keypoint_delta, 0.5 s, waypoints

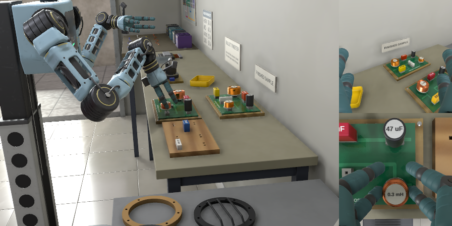R -18 413 1394, 42 91 4, 10 0 -100, 25, tips 19 -20 131, 19 20 131, -19 24 132, -19 -24 132. L -118 171 1786, 88 7 -47, -47 1 -88, 112, tips 19 66 131, 19 -66 131, -19 -66 131, -19 66 131. Base. Camera 483, -1 31 95, 100 5 0

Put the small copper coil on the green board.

R501511499502498497502498507i500500500m500467486r500533486 L500500500499499499499499499 B500500500
